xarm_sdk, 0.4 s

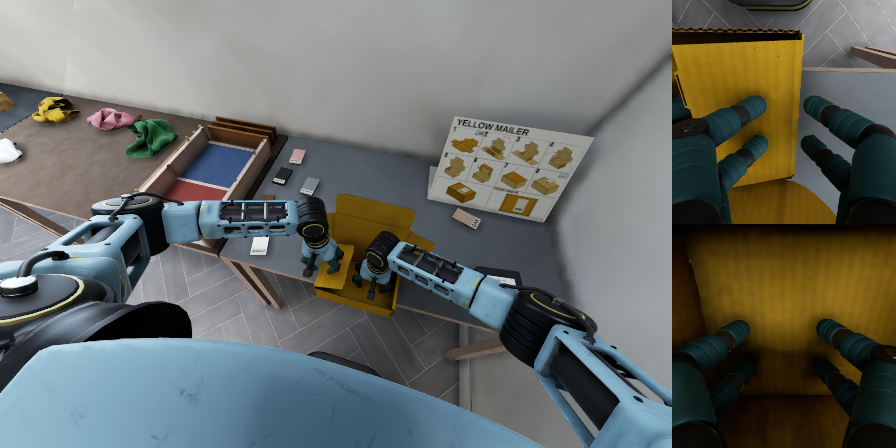R 399 -12 817, 0 0 -100, -1 100 0, 50, tips 18 -34 131, 19 33 131, -19 33 131, -19 -32 131. L 379 132 910, 0 -8 -100, -1 100 -8, 27, tips 19 22 131, 19 -21 131, -19 -21 130, -19 22 131. Base. Camera 116 20 1549, 52 15 -84, 28 -96 0
right.set_servo_cartesian([398.9, -12.3, 817.3, 179.8, -0.1, -179.2])
right.set_gripper_position(380)
right.move_thumb(18.3, -33.6, 131.0)
right.move_index(18.6, 32.6, 131.2)
right.move_middle(-18.6, 33.4, 131.2)
right.move_ring(-18.6, -31.6, 130.8)
left.set_servo_cartesian([378.7, 132.4, 910.0, -175.1, -0.2, -179.5])
left.set_gripper_position(208)
left.move_thumb(18.7, 22.4, 130.9)
left.move_index(18.6, -21.1, 130.5)
left.move_middle(-18.6, -21.1, 130.5)
left.move_ring(-18.6, 22.5, 131.1)
base.move(0.0, 0.0, 0.0)

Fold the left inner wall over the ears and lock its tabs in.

right.set_servo_cartesian([397.9, -13.4, 806.7, 180.3, -0.2, -179.2])
right.set_gripper_position(415)
right.move_thumb(18.3, -32.0, 131.1)
right.move_index(18.6, 39.0, 132.8)
right.move_middle(-18.6, 36.0, 132.2)
right.move_ring(-18.6, -33.6, 131.8)
left.set_servo_cartesian([380.3, 129.7, 880.6, -179.9, 0.0, -179.5])
left.set_gripper_position(231)
left.move_index(18.6, -23.5, 131.2)
left.move_middle(-18.6, -25.9, 132.0)
left.move_ring(-18.6, 23.1, 131.0)
base.move(-0.1, 0.0, 0.0)
